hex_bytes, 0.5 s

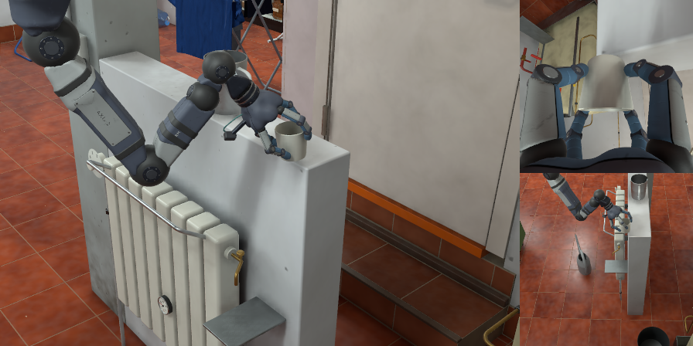R 81 664 1422, 64 74 18, 31 -48 82, 73, tips 0 -45 147, 45 0 147, 0 44 146, -44 0 146. Base. Camera 1886, 1 47 88, 100 -1 0

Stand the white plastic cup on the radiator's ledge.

AE63958018397A88719C28008008008017ED7FB800800800800800800800800800
